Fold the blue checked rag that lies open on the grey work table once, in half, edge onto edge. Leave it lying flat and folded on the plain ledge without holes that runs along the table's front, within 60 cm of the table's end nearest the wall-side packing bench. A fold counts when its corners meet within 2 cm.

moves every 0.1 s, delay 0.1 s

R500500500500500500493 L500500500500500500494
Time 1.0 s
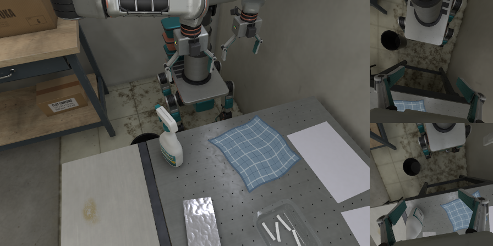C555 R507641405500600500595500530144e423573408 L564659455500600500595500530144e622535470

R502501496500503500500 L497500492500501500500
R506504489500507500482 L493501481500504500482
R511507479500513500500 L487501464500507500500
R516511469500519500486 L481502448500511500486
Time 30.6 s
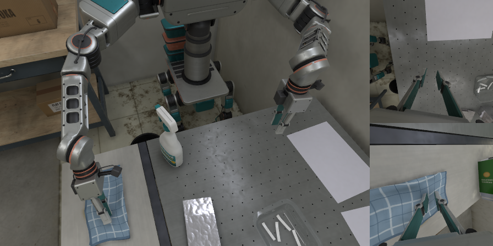C555 R437689291516586451526449418020e418614404 L587663362501600491510491401031e620612444

hold
R499495500
R499488501500500500512
R498476503501500500500
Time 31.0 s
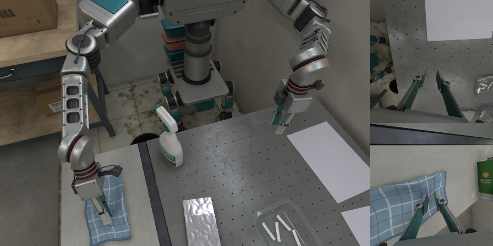C555 R437689290516586451526448418020e418613404 L587664362501600492510492401031e620612444

R498467507502500500540
R496459514504500501539
R493455521506500502540
R492452525507500502530
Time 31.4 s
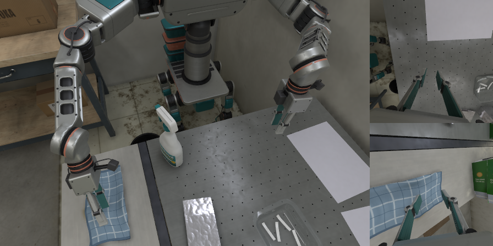C555 R436677294516587453526451417075e413606406 L587664362501600492510491401031e620612444

R491452527507500502535
R492457525507500502500e484470512
R494465521506500502500e489474509
R496476514
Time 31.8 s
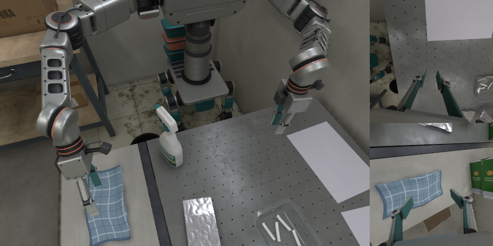C555 R434664301513590459527457414110e407596410 L587664362501600492510491401031e620612444

hold
hold
R499499501
hold
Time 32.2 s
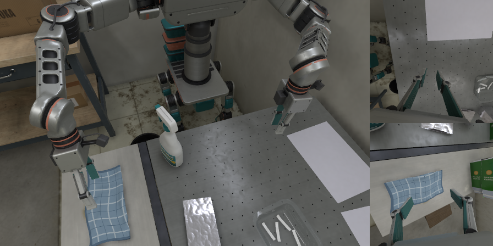C555 R433660303513591461528459413110e406594411 L587664362501600491510491401031e620612444

hold
hold
hold
hold
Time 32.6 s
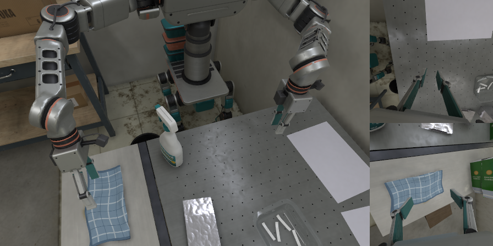C555 R433660303513591461528459413110e406594411 L587663362501600491510491401031e620612444

hold
hold
hold
hold
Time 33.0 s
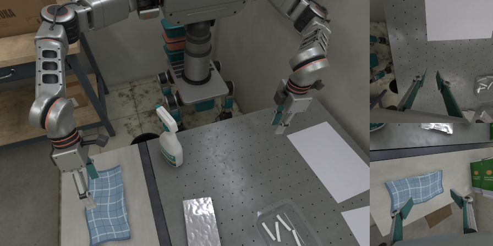C555 R433660303513591461528459413110e406594411 L587663362501600491510491401031e620612444

done
